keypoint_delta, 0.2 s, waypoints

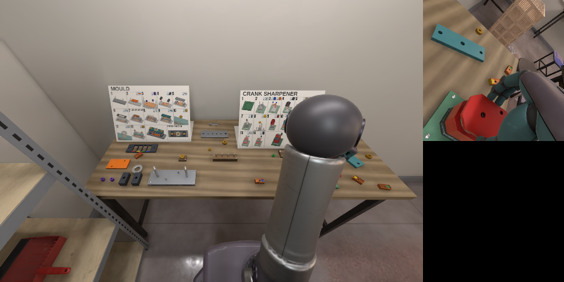R 507 517 423, 1 100 -7, 100 -1 1, 53, tips 15 9 124, 24 77 125, 6 77 125, -10 42 56, -22 42 50. Base. Head 0 45. Camera 1417, 0 71 71, 100 0 0

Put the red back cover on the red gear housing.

R500505500515499500485499500t501514499i499494499m500494499r500499501l501500500 B500500500
